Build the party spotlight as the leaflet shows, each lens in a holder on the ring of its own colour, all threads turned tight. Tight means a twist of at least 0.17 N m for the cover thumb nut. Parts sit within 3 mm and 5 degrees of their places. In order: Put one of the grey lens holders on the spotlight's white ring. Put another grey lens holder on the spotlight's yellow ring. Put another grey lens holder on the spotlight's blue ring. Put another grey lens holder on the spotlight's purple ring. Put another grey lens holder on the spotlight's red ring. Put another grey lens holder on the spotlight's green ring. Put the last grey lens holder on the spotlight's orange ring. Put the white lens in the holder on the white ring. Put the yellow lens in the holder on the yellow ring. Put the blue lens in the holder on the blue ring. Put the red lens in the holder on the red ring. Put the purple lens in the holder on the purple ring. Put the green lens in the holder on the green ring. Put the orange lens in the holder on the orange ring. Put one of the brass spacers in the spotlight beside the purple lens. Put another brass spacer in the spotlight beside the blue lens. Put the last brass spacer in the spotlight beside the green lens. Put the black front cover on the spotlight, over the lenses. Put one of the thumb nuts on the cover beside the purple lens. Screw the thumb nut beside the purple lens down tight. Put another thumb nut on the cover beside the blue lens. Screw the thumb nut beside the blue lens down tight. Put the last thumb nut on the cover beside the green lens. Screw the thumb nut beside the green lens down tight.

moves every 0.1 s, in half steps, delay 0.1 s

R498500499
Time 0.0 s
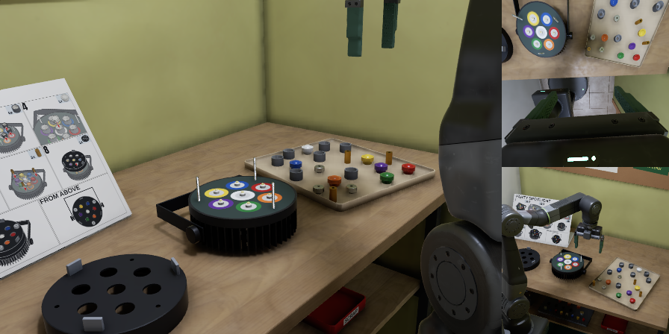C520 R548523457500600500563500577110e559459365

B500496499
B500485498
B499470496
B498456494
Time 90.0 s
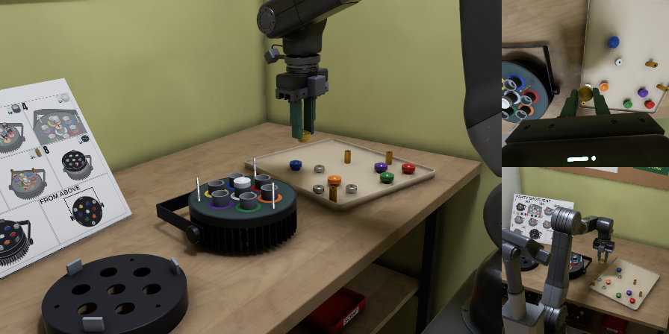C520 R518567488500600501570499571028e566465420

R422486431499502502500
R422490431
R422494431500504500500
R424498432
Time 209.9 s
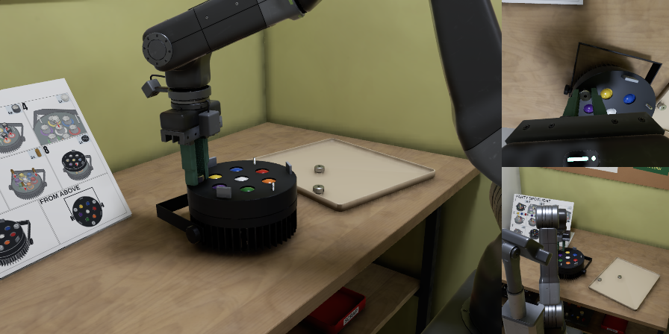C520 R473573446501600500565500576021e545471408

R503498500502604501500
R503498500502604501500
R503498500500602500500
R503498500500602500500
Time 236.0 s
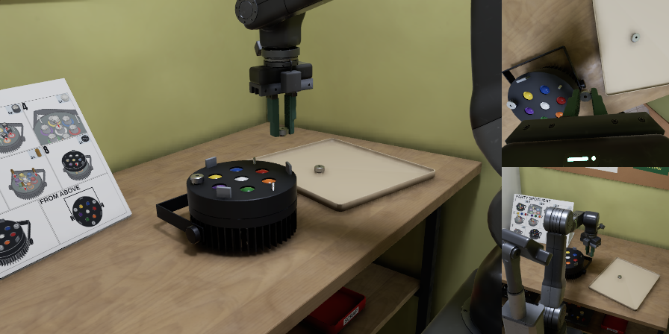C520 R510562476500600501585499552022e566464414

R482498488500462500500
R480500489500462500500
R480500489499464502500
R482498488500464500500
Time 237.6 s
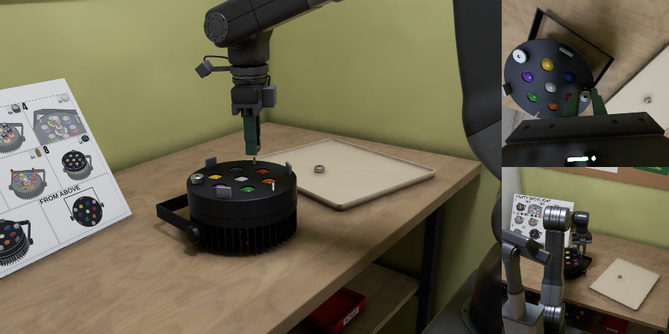C520 R497569469500600500520500598022e558466415

hold
hold
R503506500
R504514498
R504518498
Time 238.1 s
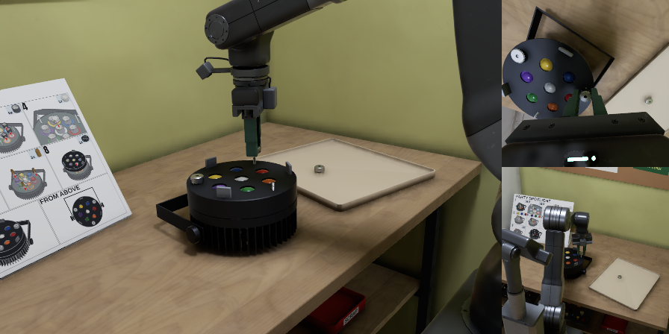C520 R497570469500600500520500598022e558467415

R501516498
R501514498
R503508500
hold
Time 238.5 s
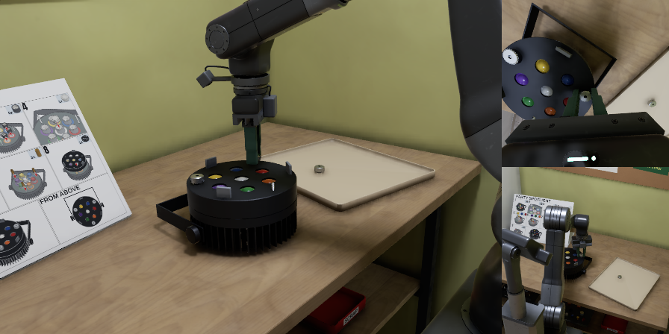C520 R497573469500600500520500598022e556467416

hold
R502502497500544500500
R504502498500590500500
R502502497500608500500
R502502497500608500500
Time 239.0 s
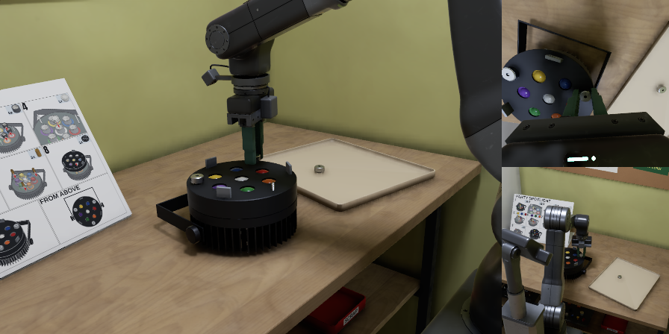C520 R497573469500600500559499581022e556467416

R502502497502608501500
R502502497502610501500
R502502497499610502500
R502502497499608502500
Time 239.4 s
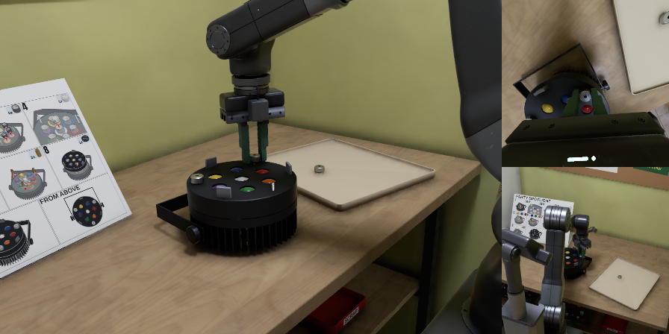C520 R498573469500600501599500512022e556467416

R502502497500608500500
R502502497500610500500
R501502498500610503500
R500502497502608501500
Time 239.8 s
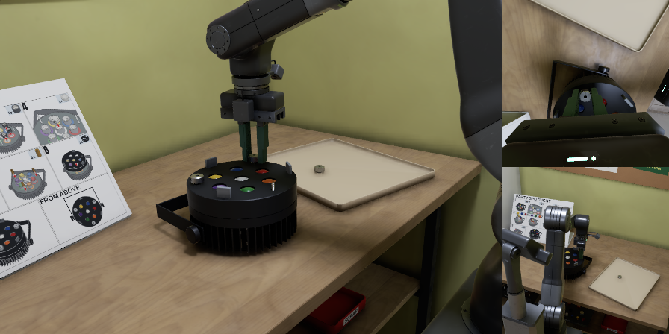C520 R498573469500600500577500436022e557467416

R500502497500608500500
R500502497499610502500
R500502497502610501500
R501502498502602501500
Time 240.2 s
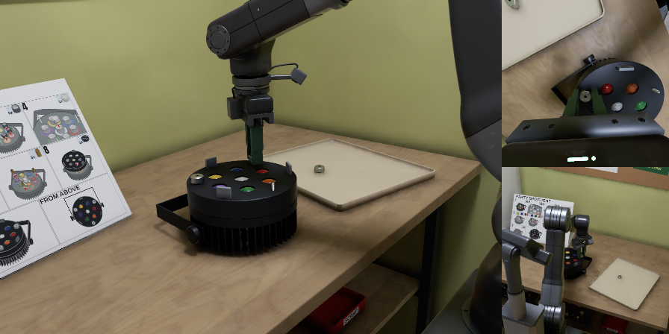C520 R498573469500600500505500400022e556467416

R501502498500564503500
hold
R501502498500504500500
hold
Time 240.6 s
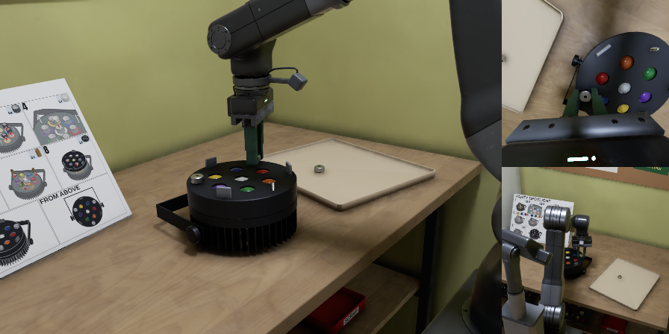C520 R498573469500600500468500405022e557467415

hold
R500502500500500500510
R500502500500500500509
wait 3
R501500498
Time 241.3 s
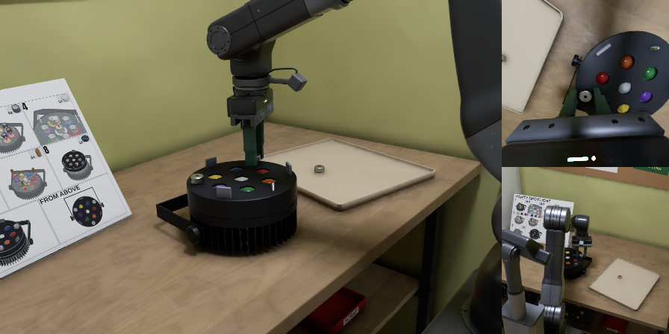C520 R498574469500600500468500405031e556467416

R502496497500498500500
R501496498500484500500
R500496500500466500500
R501496498500434500500
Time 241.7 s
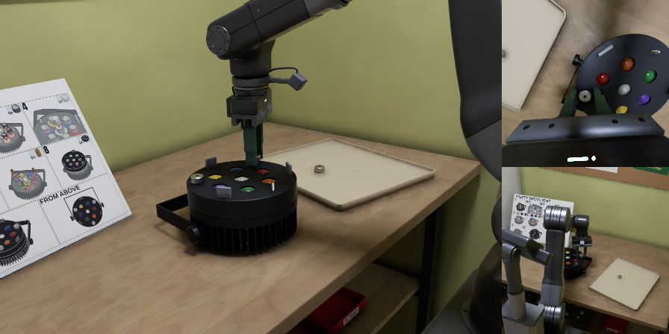C520 R497573469500600500480500402031e556467416

R501498498500406500500
R503498500500394500500
R503498500500392500500
R501498498500392500500
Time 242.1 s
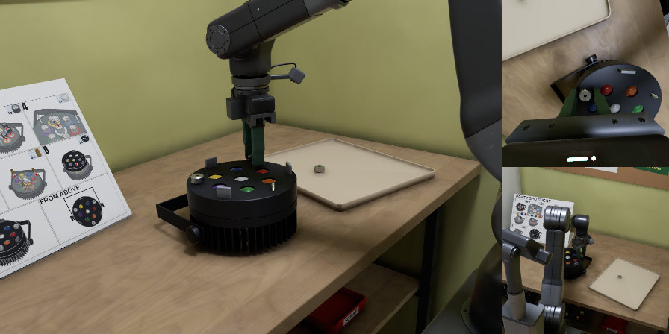C520 R498573469500600500553500415031e557467415

R501500498500392500500
R501500498500392500500
R503498500500392500500
R503498500500392500500
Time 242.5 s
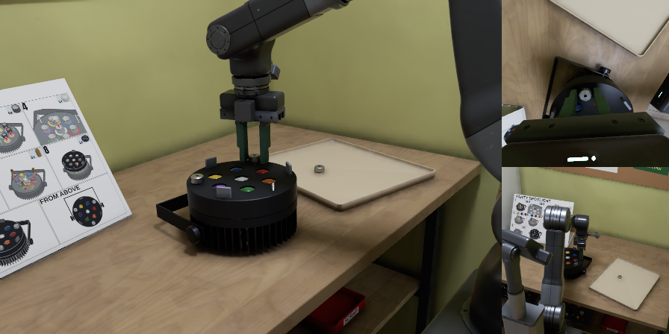C520 R498573469500600500598500481031e557467415

R501498498500392500500
R501500498500392500500
R501500498500392500500
R503498500501392498500
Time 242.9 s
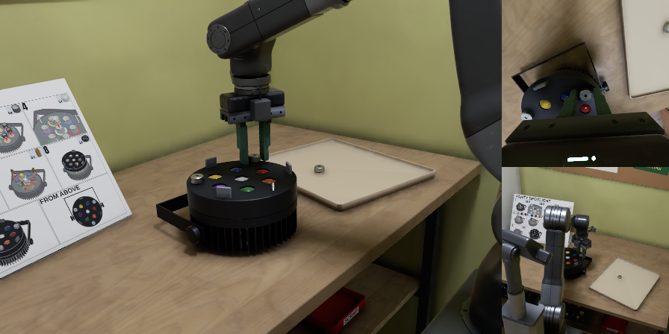C520 R497573469500600500581500559031e557467415

R503498500501392498500
R501498498500392500500
R501500498500392500500
R503498500500392500500
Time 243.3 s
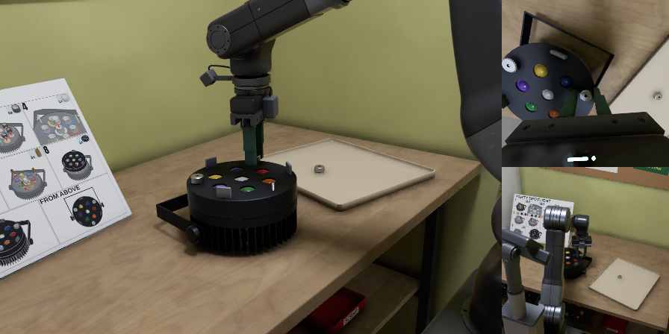C520 R498573469500600500512500599031e557467415

R503498500500392500500
R500498500500392500500
R500500500501392498500
R501500498501392498500
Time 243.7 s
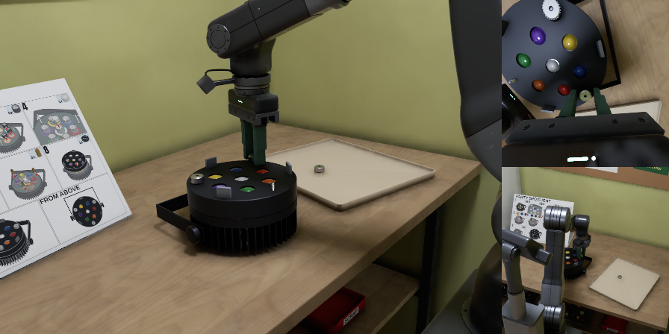C520 R497573469500600500435500576031e556467416

R501498498500392500500
R503498500500392500500
R503498500500392500500
R501498498500392500500
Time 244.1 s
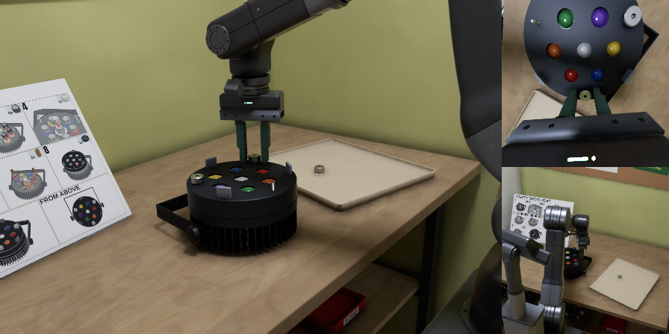C520 R498573469500600500400500504031e557467416

R501498498500392500500
R501500498500392500500
R503500500500400500500
R503498500500438500500
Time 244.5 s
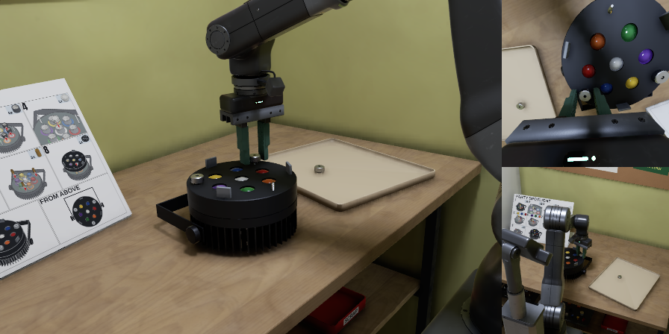C520 R498573469500600500427501432031e557467416

R501498498500478500500
hold
hold
R503498500500500500469
hold
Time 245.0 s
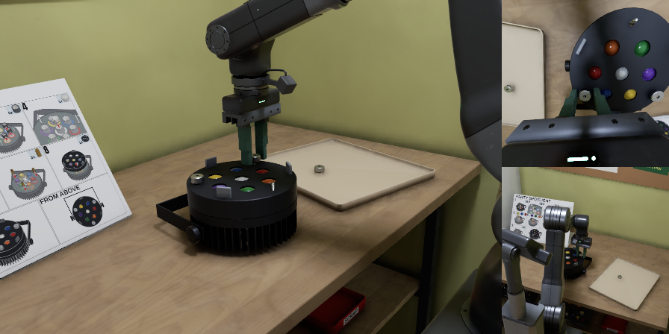C520 R498573469501600500434501425031e557467415

hold
hold
hold
hold
R501500498500508500500
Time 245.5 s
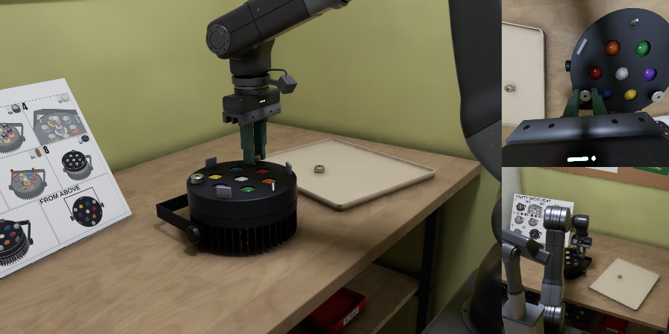C520 R498573469501600500434501425021e557467416

R501500498500544500500
R501500498500582503500
R501500498502600501500
R501500498500604500500
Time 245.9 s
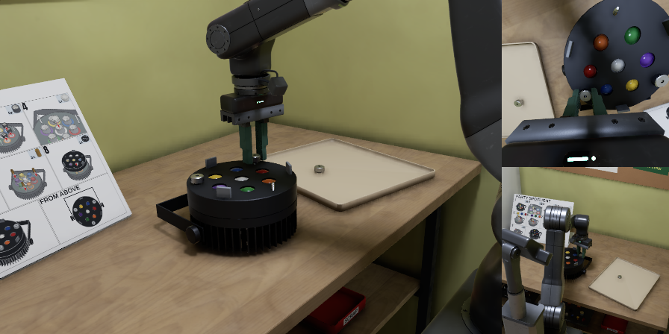C520 R498573469500600501409500458021e557467415

R501500498500604500500
R501500498500604500500
R501500498499604502500
R501500498500604500500
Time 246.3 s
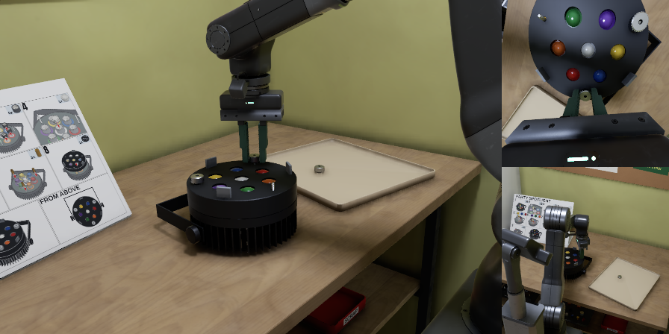C520 R498573469500600500406500535021e557467416

R501498498500602500500
R501498498500602500500
R501498498502604501500
R501498498502604501500
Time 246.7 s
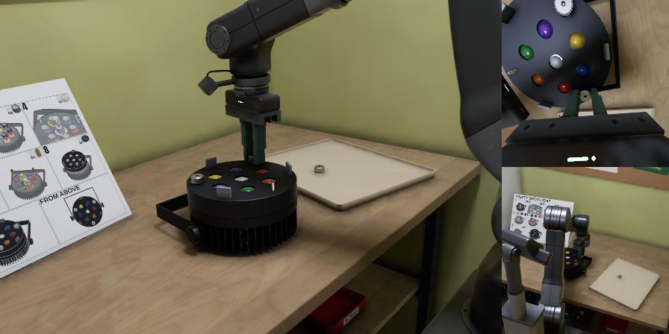C520 R497573469500600500458500591021e557467415

R501498498500604500500
R501498498500604500500
R501498498502604501500
R501498498502604501500
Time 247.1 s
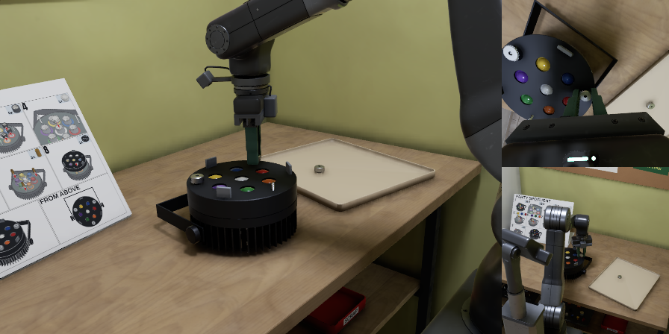C520 R497573469500600500535500594021e556467416

R501498498500602500500
R501498498500602500500
R501498498502604501500
R501498498500604500500
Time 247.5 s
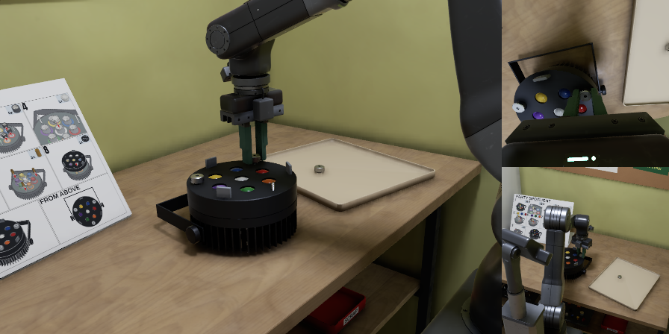C520 R498573469500600500591500542021e556467416

R501498498500604500500
R501498498502604501500
R501498498502604501500
R501498498502602501500
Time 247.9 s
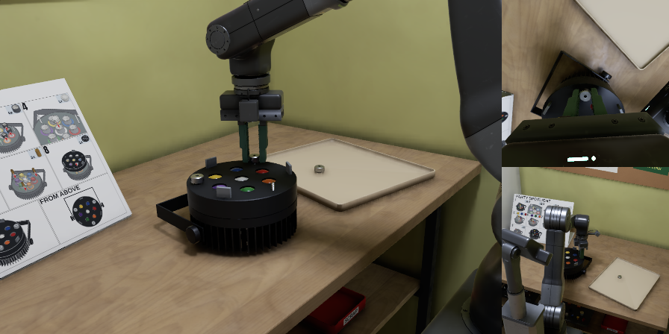C520 R498573469501600500593500465021e556467416

R501498498500602503500
R501498498500604503500
R501498498502604501500
R501498498500604500500
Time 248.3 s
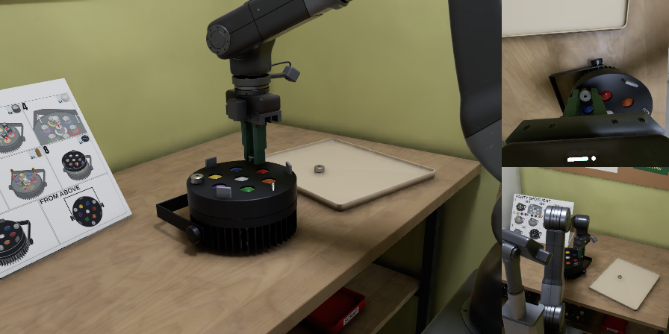C520 R498573469500600500541500409021e557467416

R501498498500604500500
R501498498502596501500
R501498498502560501500
hold
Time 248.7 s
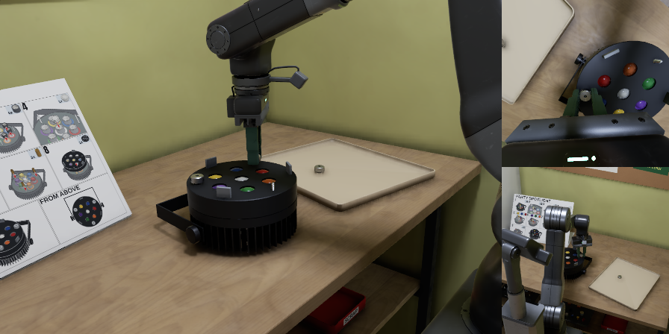C520 R498573469500600500471500404021e557467416

hold
R501498498500500500500
hold
R501498498500500500510
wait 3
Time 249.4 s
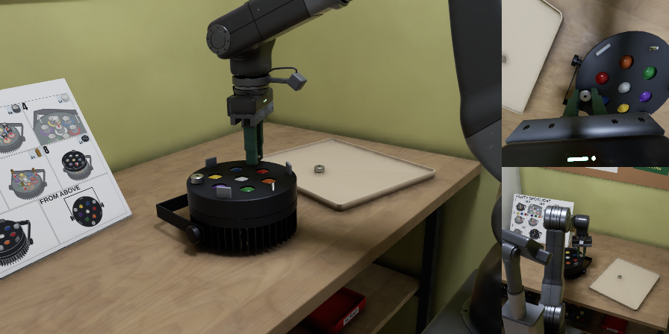C520 R498573469500600500467500406029e557467416

R501498498500498500500
R501500498500486500500
R501500498500466500500
R503500500500434500500
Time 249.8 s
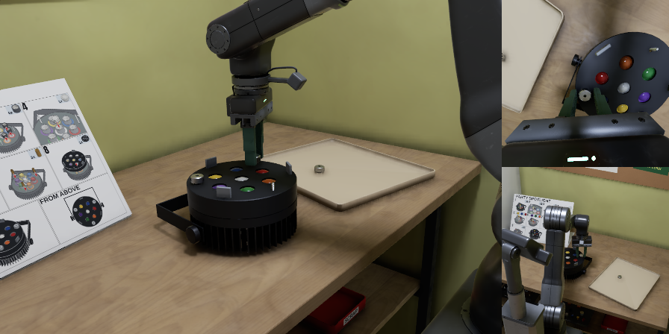C520 R497573469500600500475500403031e556467416

R503498500500406500500
R503498500500394500500
R501498498500392500500
R501498498500392500500
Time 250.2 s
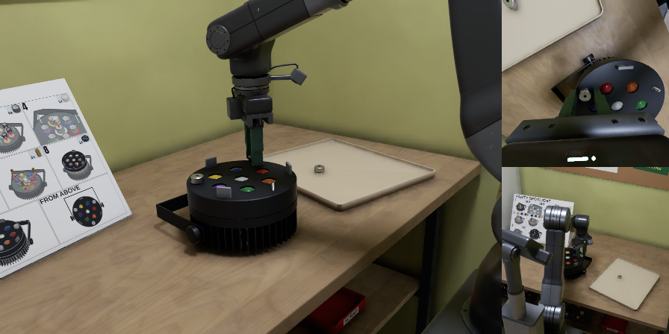C520 R498573469500600500543500410031e557467416

R501500498500392500500
R503500500500392500500
R503498500500392500500
R501498498500392500500
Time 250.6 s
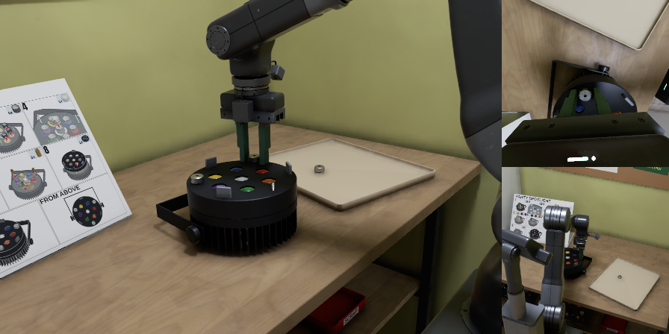C520 R498573469500600500596500470031e557467415

R501498498500392500500
R501500498500392500500
R503498500500392500500
R503498500500392500500
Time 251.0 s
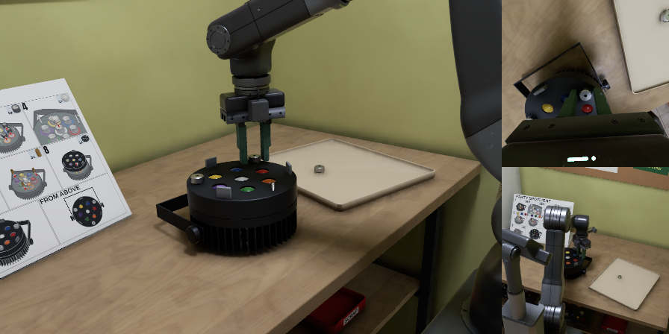C520 R498573469500600500587500550031e557467415

R500498500500392500500
R500500500501392498500
R501500498501392498500
R501498498500392500500
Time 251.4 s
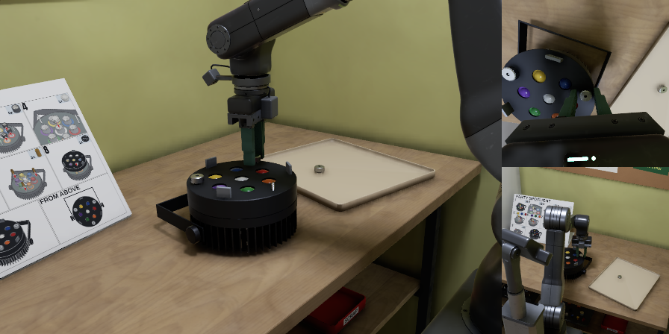C520 R497573469500600500523499597031e556467416

R503498500500392500500
R503498500500392500500
R501498498500392500500
R501498498500392500500
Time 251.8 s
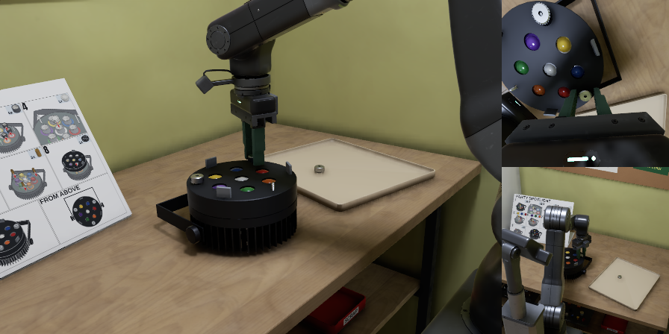C520 R497573469500600500444500583031e557467416

R501500498500392500500
R503500500500392500500
R503498500500392500500
R503498500500392500500
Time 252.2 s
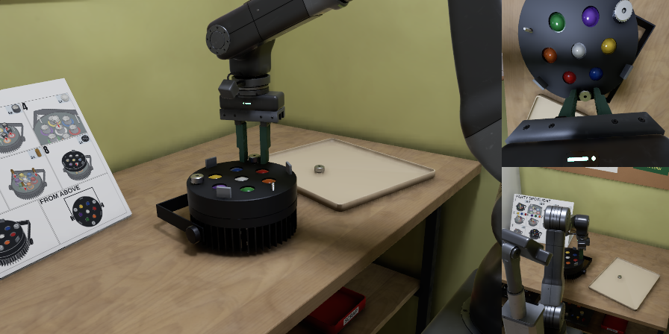C520 R498573469500600500401500515031e556467416

R501498498500392500500
R501498498500392500500
R501498498500398500500
R501500498502436501500
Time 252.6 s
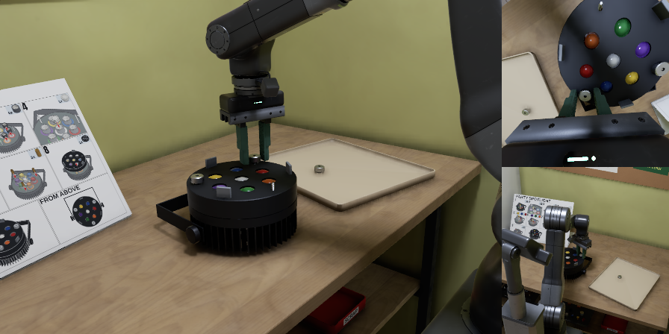C520 R498573469501600500421500439031e556467416

hold
R503498500500498500500
hold
hold
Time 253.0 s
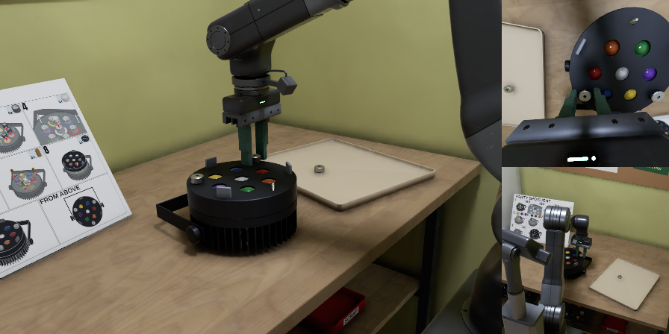C520 R498573469500600501434501425031e557467415

R501498498500500500469
hold
hold
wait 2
R501500498
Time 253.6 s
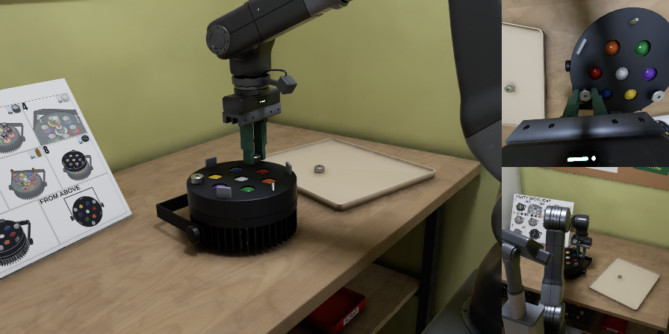C520 R498573469500600501434501425021e557467415

R501500498500508500500
R501500498500544500500
R501500498500582500500
R501500498500600500500
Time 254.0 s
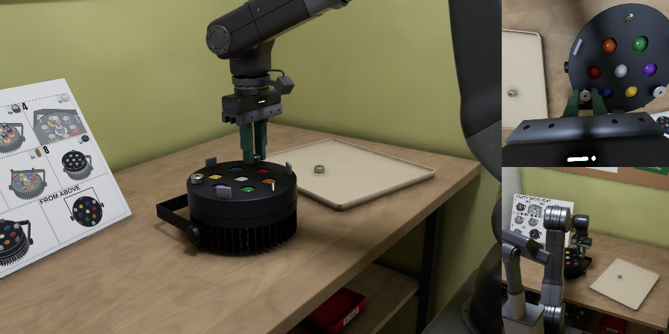C520 R498573469501600500419501442021e556467416

R501500498502604501500
R501500498502604501500
R501500498500602500500
R501500498499602502500
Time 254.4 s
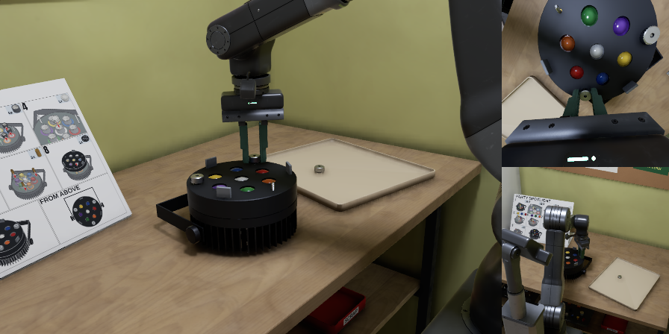C520 R498573469500600501401500516021e556467416

R501500498499604502500
R501500498500604500500
R501500498500604500500
R501500498500604500500
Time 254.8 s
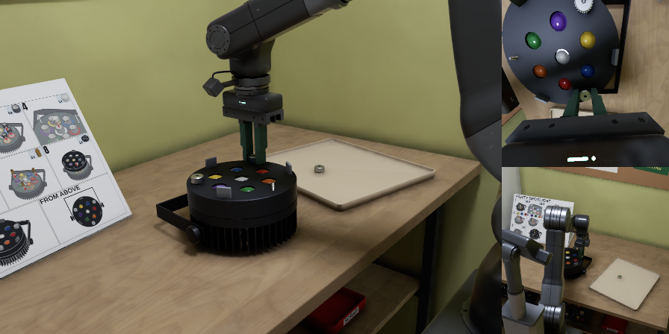C520 R498573469500600500442500581021e556467416

R501500498502604501500
R501498498502604501500
R501498498500602500500
R501498498500602500500
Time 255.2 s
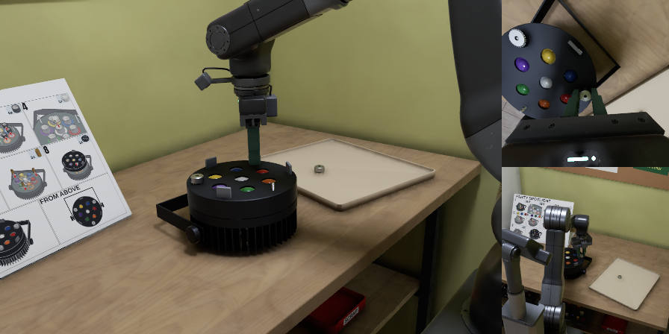C520 R497573469500600500517500599021e556467416

R501498498502604501500
R501498498502604501500
R501498498500604500500
R501498498500604500500
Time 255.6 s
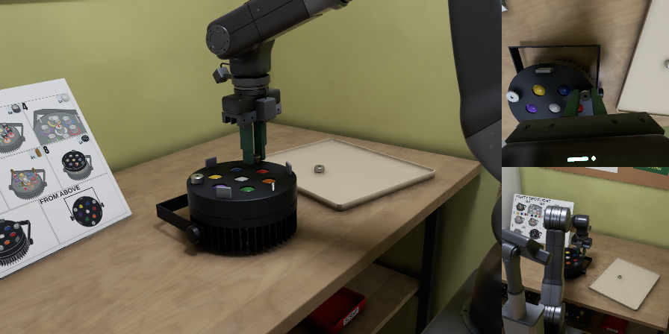C520 R498573469500600500581499558021e556467416

R501498498502604501500
R501498498502604501500
R501498498502602501500
R501498498499602502500
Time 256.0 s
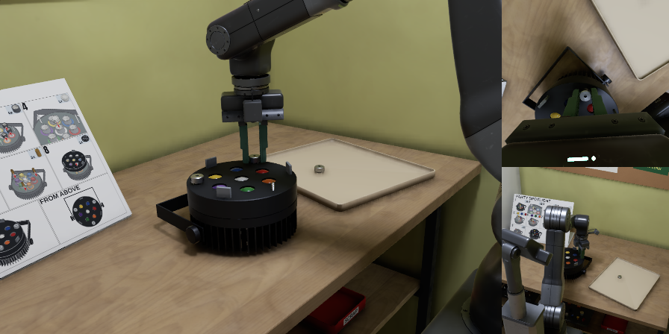C520 R498573469500600500599500483021e556467416

R501498498499604502500
R501498498502604501500
R501498498502604501500
R501498498502604501500
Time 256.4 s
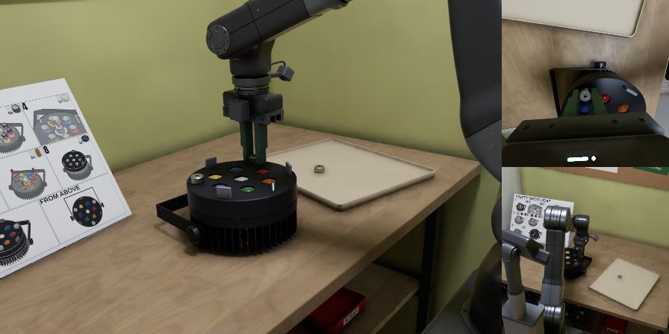C520 R498573469501600500558500418021e556467416

R501498498502604501500
R501498498502604501500
R501498498502596501500
R501498498502560501500
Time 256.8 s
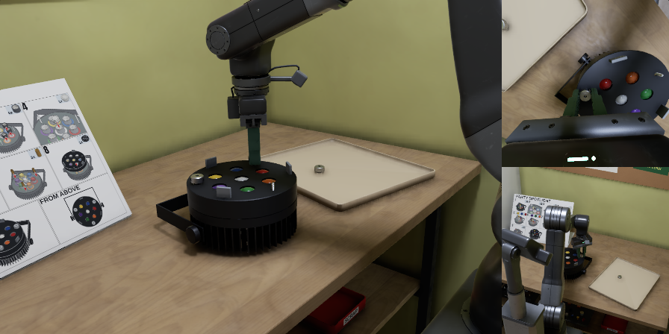C520 R498573469501600500483500401021e556467416

hold
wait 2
R501498498500500500510
hold
hold
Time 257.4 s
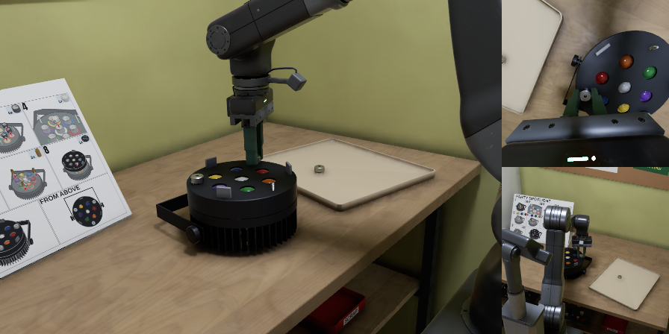C520 R498573469500600500467500406021e556467416

hold
hold
hold
R501500498500492500500
